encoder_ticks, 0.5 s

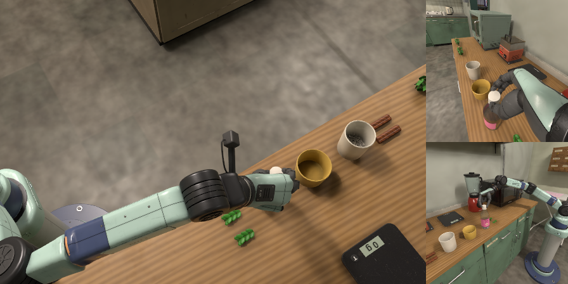R joints -106 -66 -86 56 -68 54 40, 652 -419 187, 44 35 -83, 72 -69 9, 21, tips 15 28 124, 26 64 126, 7 64 125, -10 42 56, -22 41 51. Camera 371 -620 1019, 22 37 -90, 85 -53 0
837,1295,1069,2686,1275,2659,2498,21,15,28,124,26,64,126,7,64,125,-10,42,56,-22,41,51

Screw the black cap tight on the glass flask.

849,1379,948,2795,1166,2587,2817,5,19,63,108,21,45,119,5,46,117,-10,43,55,-21,41,52
